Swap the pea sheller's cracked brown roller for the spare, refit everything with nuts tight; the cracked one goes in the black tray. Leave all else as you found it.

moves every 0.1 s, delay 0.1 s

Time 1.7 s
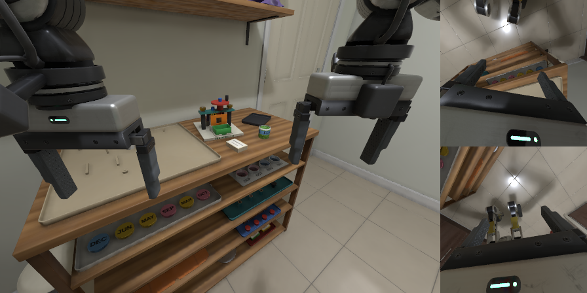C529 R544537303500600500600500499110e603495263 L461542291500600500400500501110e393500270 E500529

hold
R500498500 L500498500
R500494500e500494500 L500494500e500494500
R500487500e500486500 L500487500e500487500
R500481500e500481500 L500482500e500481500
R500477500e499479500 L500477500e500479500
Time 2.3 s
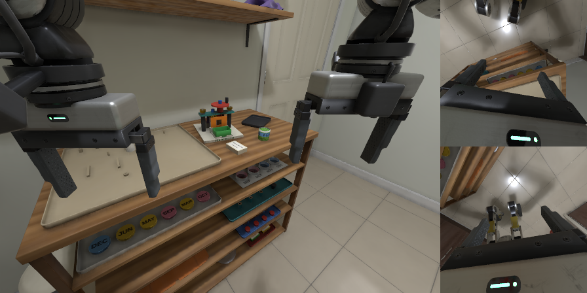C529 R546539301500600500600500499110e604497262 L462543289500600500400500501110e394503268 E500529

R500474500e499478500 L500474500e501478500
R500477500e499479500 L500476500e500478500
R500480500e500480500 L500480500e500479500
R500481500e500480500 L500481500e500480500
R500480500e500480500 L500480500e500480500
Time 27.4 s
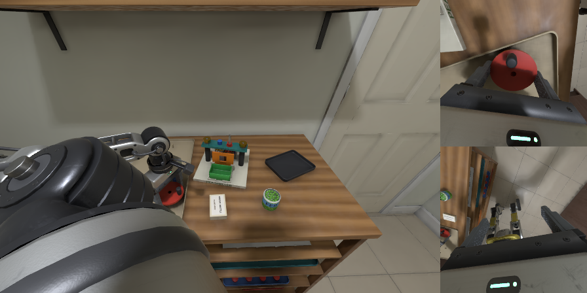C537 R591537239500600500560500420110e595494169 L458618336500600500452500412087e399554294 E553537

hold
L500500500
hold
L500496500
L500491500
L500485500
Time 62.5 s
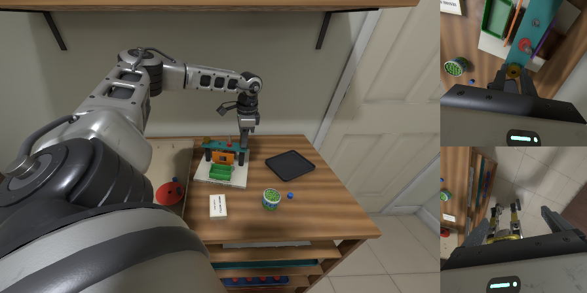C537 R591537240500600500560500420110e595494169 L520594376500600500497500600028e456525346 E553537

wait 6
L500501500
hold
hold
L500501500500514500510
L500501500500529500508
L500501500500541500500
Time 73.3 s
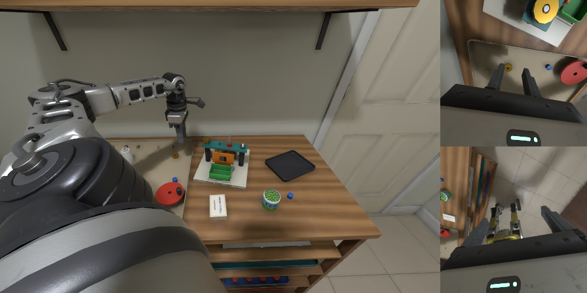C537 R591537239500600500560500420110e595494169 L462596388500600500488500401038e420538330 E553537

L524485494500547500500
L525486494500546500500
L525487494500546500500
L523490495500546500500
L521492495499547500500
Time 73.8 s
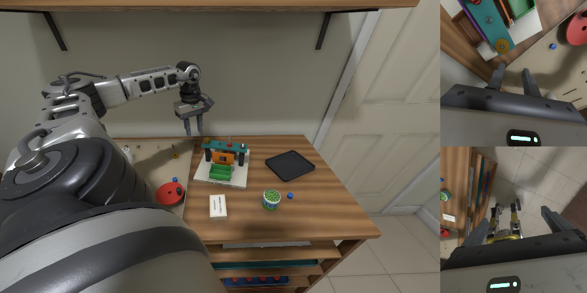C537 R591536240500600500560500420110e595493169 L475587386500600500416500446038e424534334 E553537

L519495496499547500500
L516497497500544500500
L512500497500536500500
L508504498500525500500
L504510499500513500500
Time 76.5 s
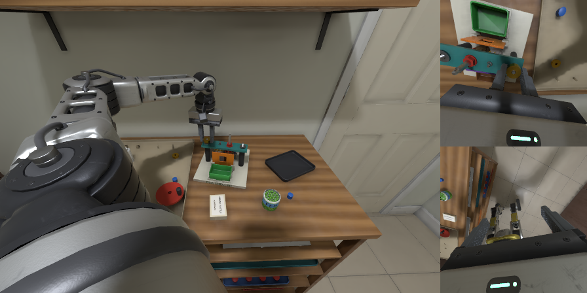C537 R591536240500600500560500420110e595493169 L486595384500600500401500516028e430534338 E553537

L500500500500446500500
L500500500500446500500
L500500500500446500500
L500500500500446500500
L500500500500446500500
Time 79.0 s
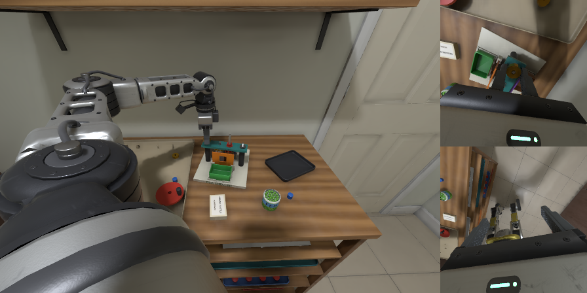C537 R591536240500600500560500420110e595493169 L486595384500600500488500599028e430535338 E553537

hold
hold
L500500500500513500510
L500500500500528500507
L500500500500540500500
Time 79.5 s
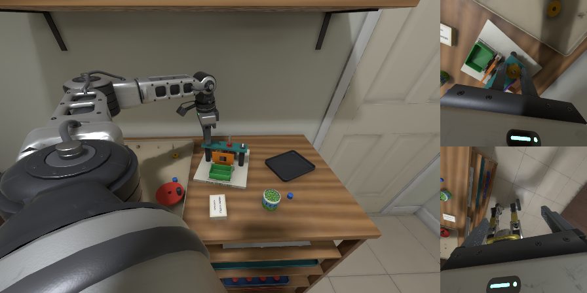C537 R591536240500600500560500420110e595493169 L486595384500600500473500596028e430535338 E553537

L500500500500548500500
L500500500500552500500
L500500500500553500500
L499500500500553500500
L499500500500553500500
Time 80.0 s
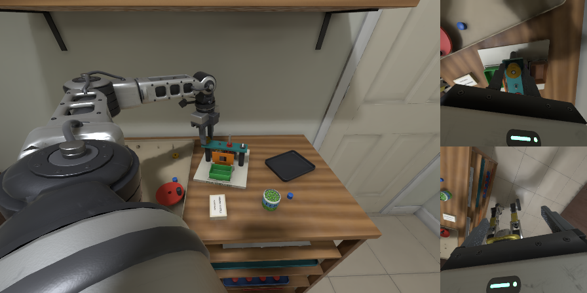C537 R591536240500600500560500420110e595493169 L486594384500600500561500579035e430535338 E553537

L500500500500553500500
L500500500500553500500
L500500500500553500500
L500500500500553500500
L500500500500553500500
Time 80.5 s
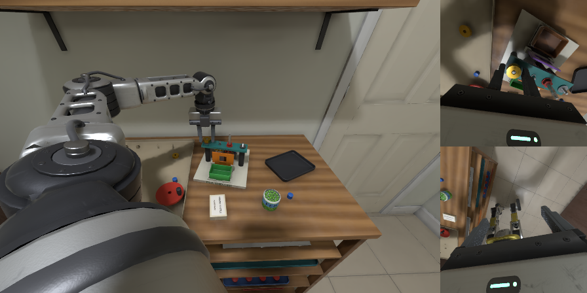C537 R591536240500600500560500420110e595493169 L486595384500600500600500492035e430535338 E553537

L500500500500553500500
L500500500500553500500
L500500500500553500500
L501500500500553500500
L500500500500553500500
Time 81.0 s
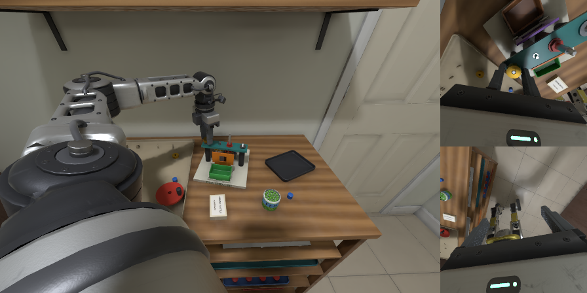C537 R591536240500600500560500420110e595493169 L486595384500600500547500412035e430535338 E553537

L500500500500553500500
L500500500500553500500
L500500500500553500500
L500500500500553500500
L500500500500553500500
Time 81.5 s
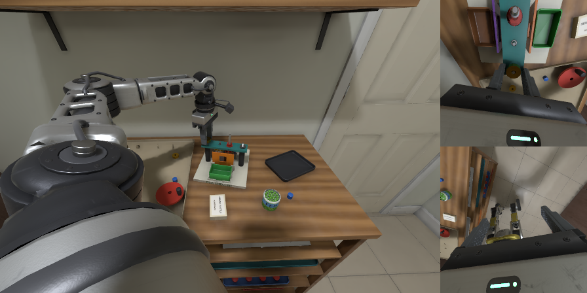C537 R591536240500600500560500420110e595493169 L486595384500600500451500413035e430535338 E553537

L500500500500553500500
L500500500500553500500
L500500500500553500500
L500500500500552500500
L500500500500551500500
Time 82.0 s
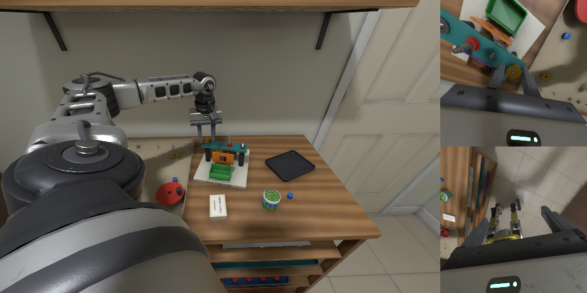C537 R591536240500600500560500420110e595493169 L486595384500600500401500484035e430535338 E553537

L500500500500544500500
L500500500500532500465
L499500500500506501500
L499500500500480501500
L500500500500461500500
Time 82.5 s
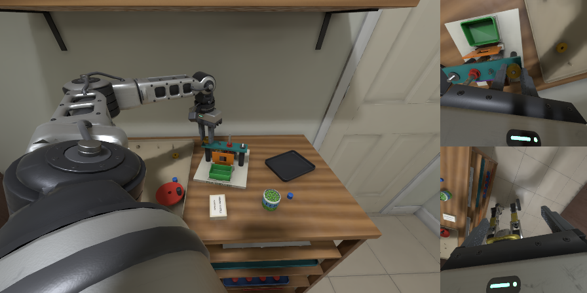C537 R591537240500600500560500420110e595494169 L486596383500600500415500553029e430537337 E553537

L500500500500451500500
L500500500500448500500
L500500500500447500500
L500500500500447500500
L500500500500447500500
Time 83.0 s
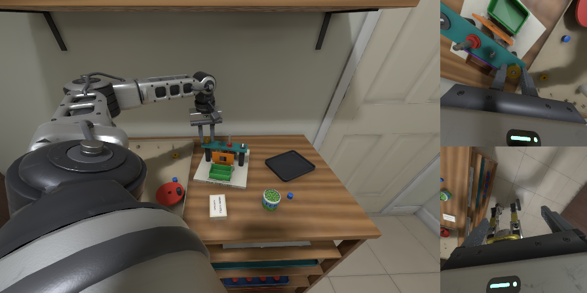C537 R591537239500600500560500420110e595494169 L486596383500600500405500469029e430537337 E553537

L500500500500447500500
L500500500500447500500
L500500500500447500500
L500500500500447500500e499498500
L500500500500447500500
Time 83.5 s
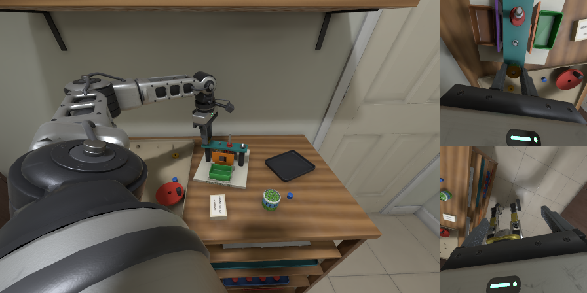C537 R591537239500600500560500420110e595494169 L486596383500600500465500406029e430537337 E553537

L500500500500447500500
L500500500500447500500
L500500500500447500500
L500500500500447500500
L500500500500447500500
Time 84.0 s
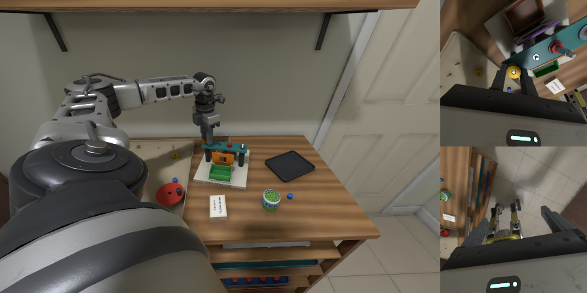C537 R591536240500600500560500420110e595493169 L486595384500600500567500426029e430536338 E553537

L500500500500447500500
L500500500500447500500
L500500500500446500500
L500500500500446500500
L500500500500447500500
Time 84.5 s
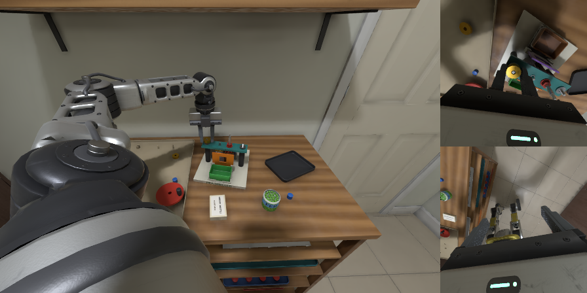C537 R591536240500600500560500420110e595493169 L486595384500600500599500516029e430536338 E553537

L500500500500447500500
L500500500500447500500
L500500500500447500500
L500500500500447500500
L500500500500449500500
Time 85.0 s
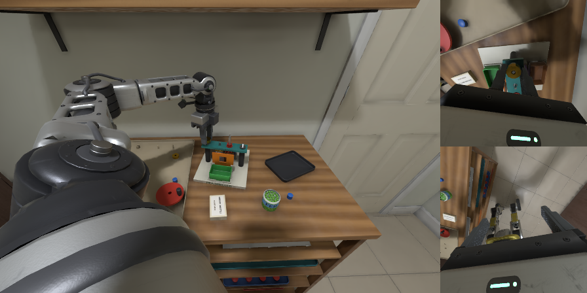C537 R591536240500600500560500420110e595493169 L486595384500600500549500587029e430536338 E553537

L500500500500456500500
L500500500500466500500
L500500500500480500500
hold
hold
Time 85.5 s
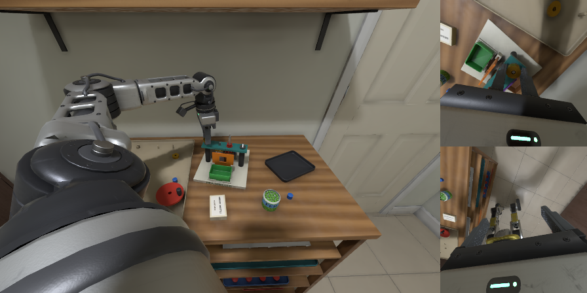C537 R591536240500600500560500420110e595493169 L486595384500600500473500596029e430536338 E553537

hold
L500500500500514500510
L500500500500528500507
L500500500500540500500
L500500500500549500500
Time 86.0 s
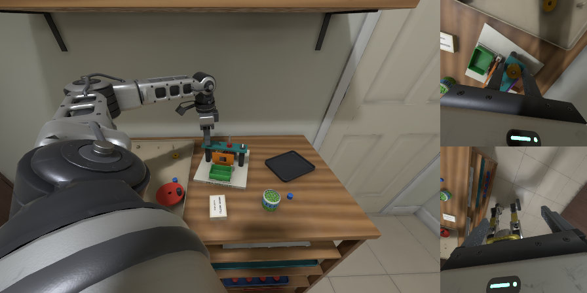C537 R591536240500600500560500420110e595493169 L486595384500600500490500599036e430536338 E553537

L500500500500552500500
L500500500500553500500
L500500500500553500500
L500500500500553500500
L500500500501553500500
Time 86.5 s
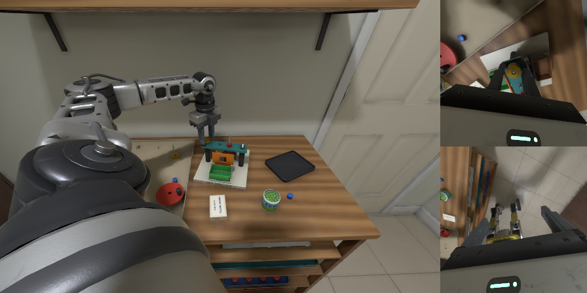C537 R591536240500600500560500420110e595493169 L486595384500600500575500566036e430536338 E553537

L500500500501553500500
L500500500500553500500
L500500500500553500500
L500500500500553500500
L500500500500553500500
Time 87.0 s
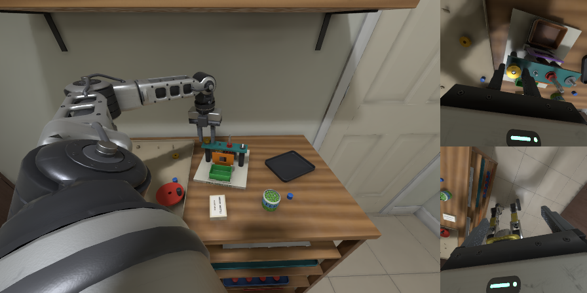C537 R591536240500600500560500420110e595493169 L486595384500600500596500472036e430536338 E553537

L500500500500553500500
L500500500500553500500
L500500500500553500500
L500500500500553500500
L500500500500553500500
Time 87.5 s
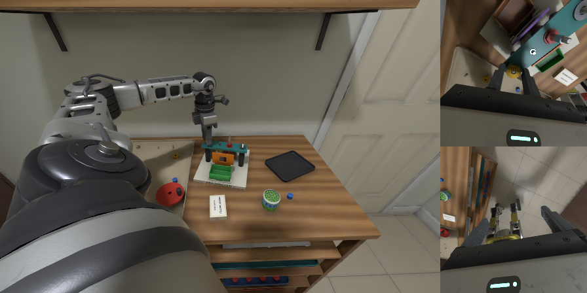C537 R591536240500600500560500420110e595493169 L486595384500600500529500404036e430536338 E553537

L500500500500553500500
L500500500500553500500
L500500500500553500500
L500500500500553500500
L500500500500553500500
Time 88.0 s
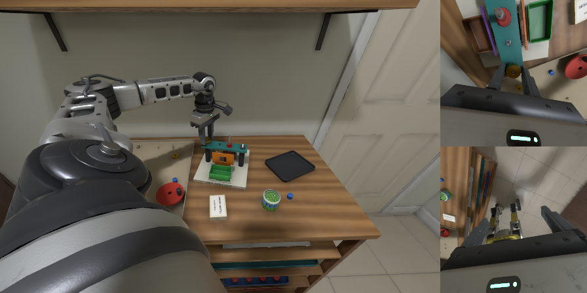C537 R591536240500600500560500420110e595493169 L486595384500600500443500418036e430536338 E553537

L500500500500553500500
L500500500500553500500
L500500500500553500500
L500500500500552500500
L500500500500544500500
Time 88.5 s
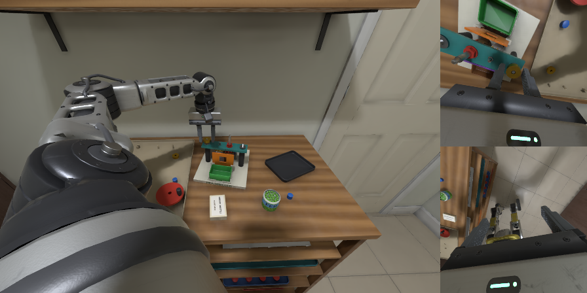C537 R591536240500600500560500420110e595493169 L486595384500600500401500513036e430536338 E553537

L500500500500532500464
L500500500500506500500
L500500500500480500500
L500500500500461500500
L500500500500451500500
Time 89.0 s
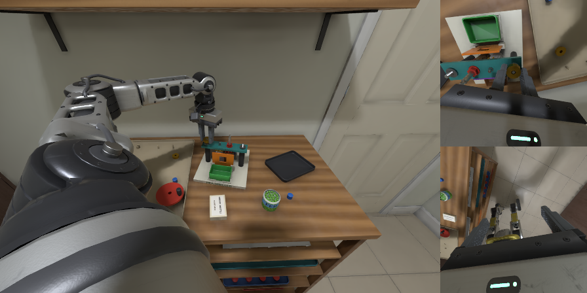C537 R591536240500600500560500420110e595493169 L486595384500600500410500544028e430536338 E553537

L500500500500447500500
L500500500500447500500
L500500500500447500500
L500500500500447500500
L500500500500447500500
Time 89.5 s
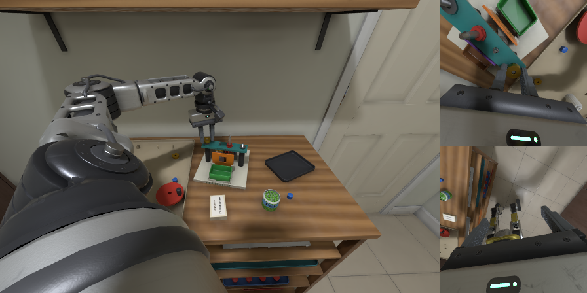C537 R591536240500600500560500420110e595493169 L486595384500600500413500451028e430537338 E553537

L500500500500447500500
L500500500500447500500
L500500500500447500500
L500500500500447500500
L500500500500447500500
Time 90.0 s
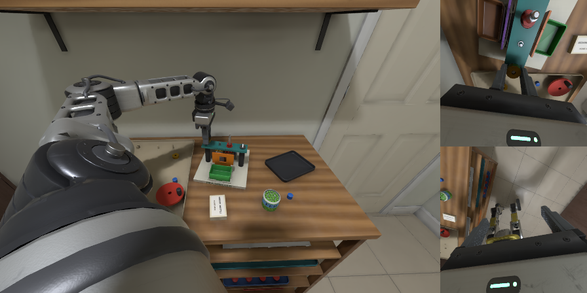C537 R591536240500600500560500420110e595493169 L486595384500600500494500400028e430537338 E553537

L500500500500447500500
L500500500500447500500
L500500500500447500500
L500500500500447500500
L500500500500447500500
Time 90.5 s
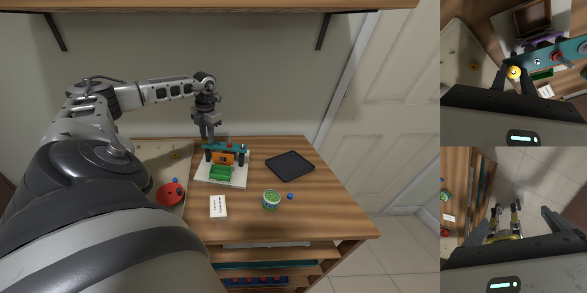C537 R591536240500600500560500420110e595493169 L486595384500600500580500440028e430537338 E553537

Re500500501 L500500500500447500500e499495500
L500500500500447500500
L500500500500444500500
L500500500500445500500
L500500500500447500500
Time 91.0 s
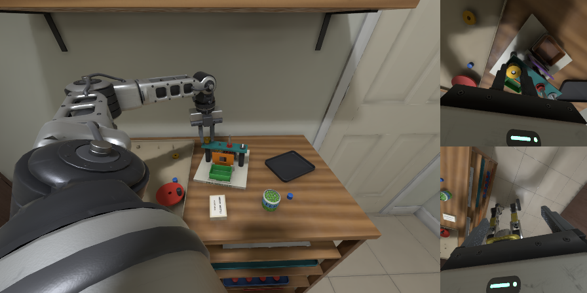C537 R591536240500600500560500420110e595493169 L486595384500600500594500535028e430536338 E553537

L500500500500447500500
L500500500500447500500
L500500500500447500500
L500500500500448500500
L500500500500455500500
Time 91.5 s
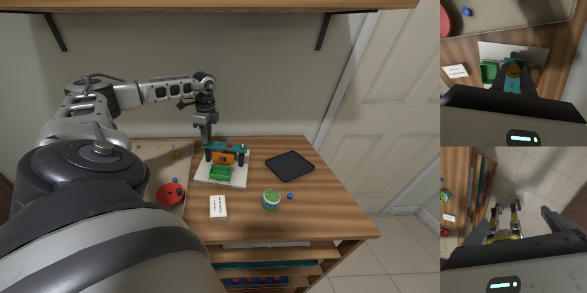C537 R591536240500600500560500420110e595493169 L486594384500600500531500595028e430536338 E553537

L500500500500466500500
L500500500500481500500
hold
L500500500500499500500
hold
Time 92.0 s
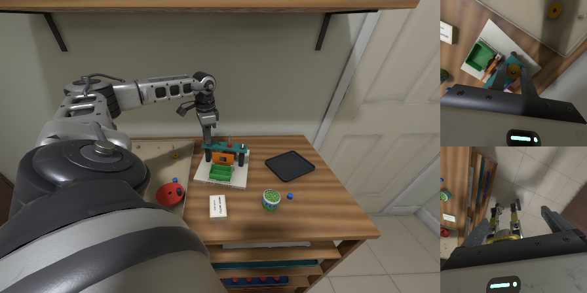C537 R591536240500600500560500420110e595493169 L486594384500600500471500596028e430536338 E553537

L500500500500502500510
L500500500500513500508
L500500500500527500500
L500500500500540500500
L500500500500548500500
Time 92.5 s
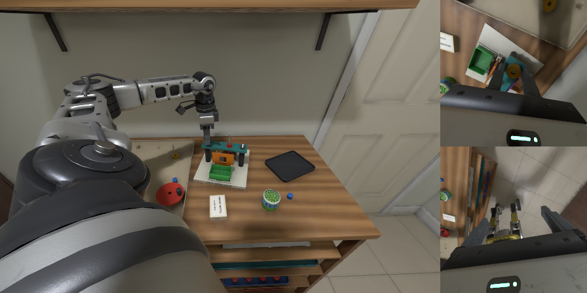C537 R591536240500600500560500420110e595493169 L486594384500600500490500600036e430536338 E553537

L500500500500552500500
L500500500500553500500
L500500500500553500500
L500500500500553500500
L500500500500553500500
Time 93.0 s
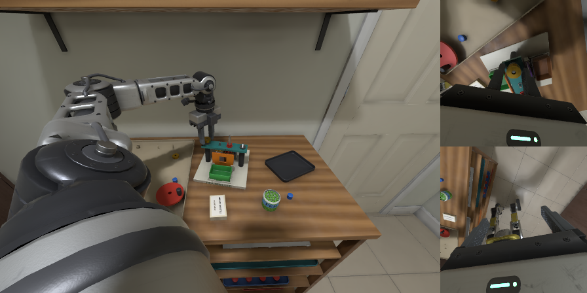C537 R591536240500600500560500420110e595493169 L486594384500600500576500565036e430536338 E553537

L500500500500553500500
L500500500500553500500
L500500500500553500500
L500500500500553499500
L500500500500553499500
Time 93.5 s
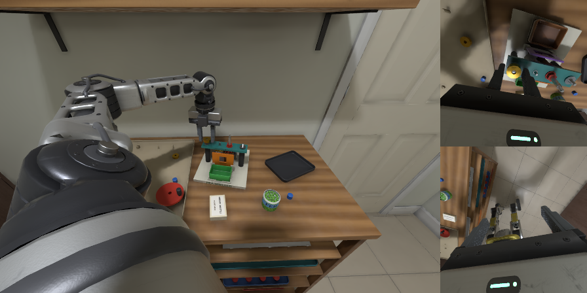C537 R591536240500600500560500420110e595493169 L486594384500600500596500472036e430536338 E553537

L500500500500553500500
L500500500500553500500
L500500500500553500500
L500500500500553500500
L500500500500553500500
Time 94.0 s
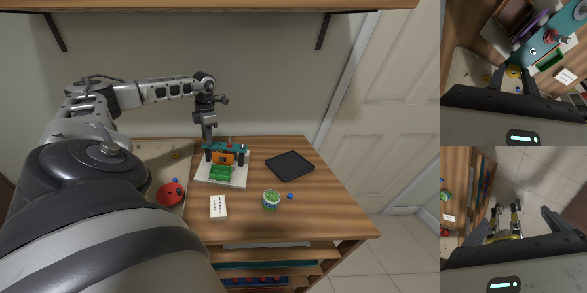C537 R591536240500600500560500420110e595493169 L486594384500600500538500407036e430536338 E553537

L500500500500553500500
L500500500500553500500
L500500500500552500500
L500500500500552500500
L500500500500553500500
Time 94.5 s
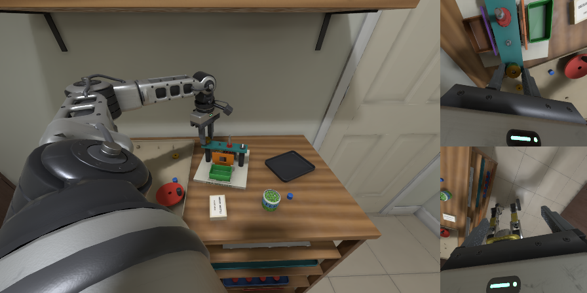C537 R591536240500600500560500420110e595493169 L486594384500600500435500424036e430537338 E553537

L500500500500553500500
L500500500500553500500
L500500500500553500500
L500500500500552500500
L500500500500544500500
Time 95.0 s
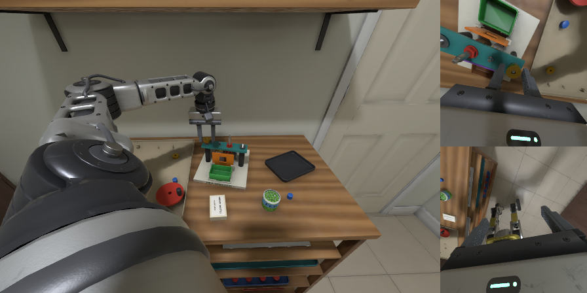C537 R591536240500600500560500420110e595493169 L486594384500600500400500503036e430537338 E553537

L500500500500532500464
L500500500500506500500
L500500500500480500500
L500500500500461500500
L500500500500451500500
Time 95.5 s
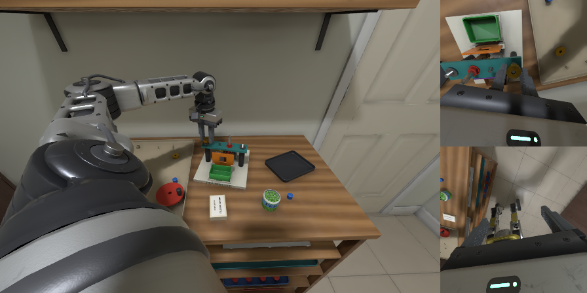C537 R591536240500600500560500420110e595493169 L486594384500600500410500543029e430537338 E553537

L500500500500448500500
L500500500500447500500
L500500500500447500500
L500500500500447500500
L500500500500447500500
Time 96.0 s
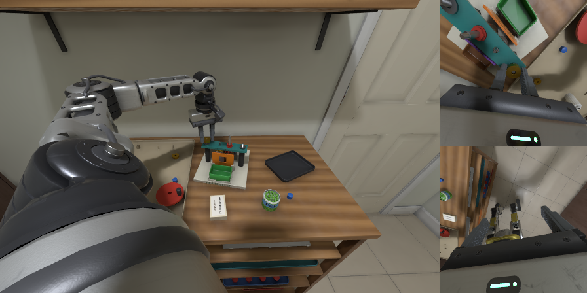C537 R591536240500600500560500420110e595493169 L486594384500600500413500451029e430537338 E553537

L500500500500447500500
L500500500500447500500
L500500500500447500500
L500500500500447500500
L500500500500446500500
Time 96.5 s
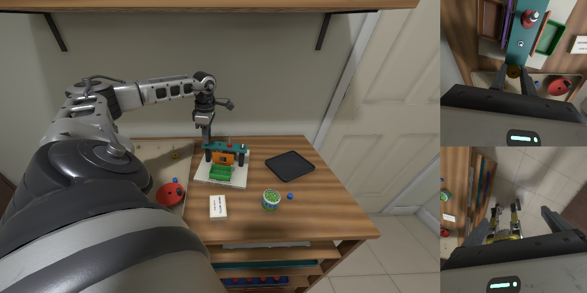C537 R591536240500600500560500420110e595493169 L486594384500600500494500400029e430537338 E553537

L500500500500446500500
L500500500500447500500
L500500500500447500500
Re500500501 L500500500500447500500e499495500
L500500500500447500500
